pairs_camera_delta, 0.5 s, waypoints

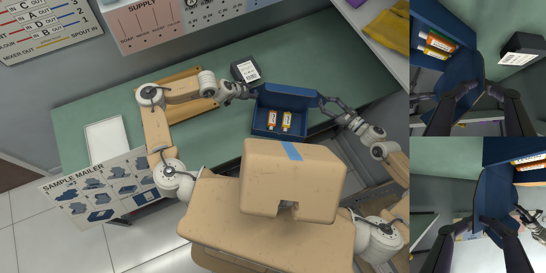R 499 -155 1115, -60 -66 45, -78 59 -19, 0, tips 0 -6 146, 0 9 145. L 213 -200 1145, 64 -14 76, -56 -76 33, 0, tips 0 10 145, 0 -5 146. Base. Camera 1173, -4 -37 -93

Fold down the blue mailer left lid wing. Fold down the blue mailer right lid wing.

R: position x=-28 y=+14 z=-3 rotation rx=+0.5 ry=+3.5 rz=+10.4 thumb thumb_x=+0 thumb_y=+12 thumb_z=-7 index index_x=+0 index_y=-15 index_z=-6 | L: position x=+22 y=+22 z=-8 rotation rx=-0.4 ry=-3.2 rz=-8.4 thumb thumb_x=+0 thumb_y=-13 thumb_z=-6 index index_x=+0 index_y=+15 index_z=-8 | base forward=+0 left=+0 turn_left=+0.0
